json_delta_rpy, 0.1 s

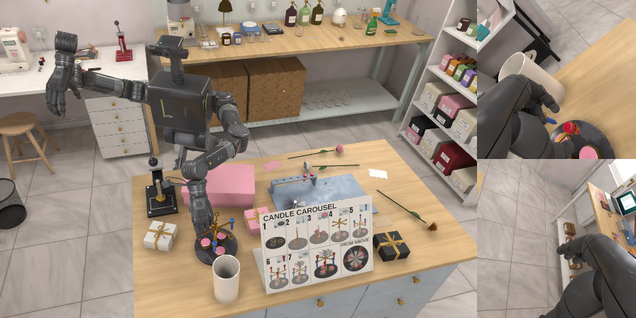R 481 -249 454, 0 0 -100, 100 0 0, 96, tips 15 -12 123, 21 106 124, 4 106 125, -13 107 122, -28 104 102. L 711 299 156, 1 1 -100, -90 -43 -2, 26, tips 15 -18 125, 15 -75 125, 6 -44 73, -10 -40 65, -21 -39 58. Base. Camera 1431 575 1186, -73 -14 -67, -21 98 2

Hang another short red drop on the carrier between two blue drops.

{"left": {"position": {"x": -5.2, "y": 4.5, "z": 11.4}}}
